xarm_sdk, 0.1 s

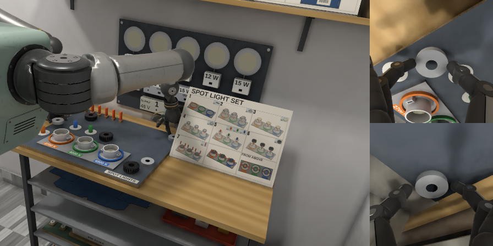R 694 -268 35, 17 -12 -98, 57 82 0, 57, tips 0 -38 145, 23 103 129, 0 37 147, -23 103 129. L 512 208 53, 0 0 -100, 83 -56 0, 45, tips 0 32 145, 23 -92 138, 0 -30 146, -23 -93 137. Base. Camera -389 -651 626, 87 27 -41, 35 -93 13
right.set_servo_cartesian([694.4, -267.7, 34.5, -179.7, 12.2, 145.6])
right.set_gripper_position(387)
right.move_thumb(0.0, -38.4, 144.8)
right.move_index(23.0, 102.6, 129.1)
right.move_middle(0.0, 36.8, 146.8)
right.move_ring(-23.0, 103.1, 128.6)
left.set_servo_cartesian([512.1, 207.7, 52.8, 179.7, 0.0, 56.1])
left.set_gripper_position(302)
left.move_thumb(0.0, 32.4, 144.8)
left.move_index(23.0, -92.2, 137.9)
left.move_middle(0.0, -30.1, 146.4)
left.move_ring(-23.0, -92.9, 137.3)
base.move(0.0, 0.0, 0.0)

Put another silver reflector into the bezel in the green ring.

right.set_servo_cartesian([694.4, -267.4, 34.8, -179.8, 12.2, 145.6])
right.set_gripper_position(392)
right.move_thumb(0.0, -38.7, 144.8)
right.move_index(23.0, 103.0, 128.6)
right.move_middle(0.0, 37.1, 146.9)
right.move_ring(-23.0, 103.9, 128.8)
left.set_servo_cartesian([495.2, 189.9, 77.9, 179.8, 0.0, 58.6])
left.set_gripper_position(201)
left.move_thumb(0.0, 23.6, 142.9)
left.move_index(23.0, -89.2, 139.9)
left.move_middle(0.0, -16.4, 143.4)
left.move_ring(-23.0, -90.8, 139.2)
base.move(0.0, -0.1, 0.0)
